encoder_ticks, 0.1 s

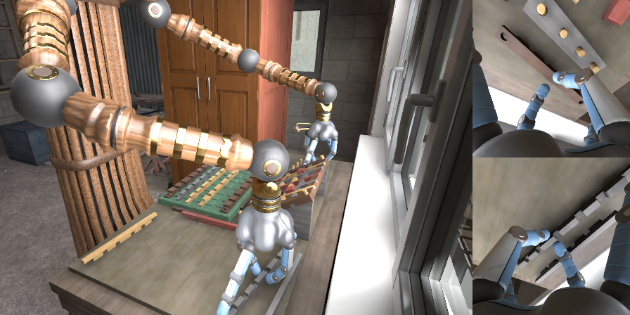R joints 52 63 -98 71 66 -75 42, 736 -401 39, 0 0 -100, 95 -31 0, 16, tips 0 -18 179, 145 0 159, 0 18 179, -146 0 157. L joints 34 63 -89 61 66 -77 12, 808 262 65, 0 0 -100, -95 30 0, 16, tips 0 18 179, 146 0 158, 0 -18 178, -146 0 158. Torso joints 458. Base. Camera 845 -893 531, -31 87 -38, 94 33 -1
2642,2764,938,2861,2796,1194,2530,16,0,-18,179,145,0,159,0,18,179,-146,0,157,2432,2768,1030,2742,2796,1166,2186,16,0,18,179,146,0,158,0,-18,178,-146,0,158,458,0,0,2048

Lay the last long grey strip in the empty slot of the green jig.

2642,2764,938,2861,2796,1194,2530,10,0,-14,179,147,0,157,0,14,179,-147,0,158,2432,2768,1030,2742,2796,1166,2186,16,0,18,179,146,0,158,0,-17,179,-146,0,158,458,0,0,2048
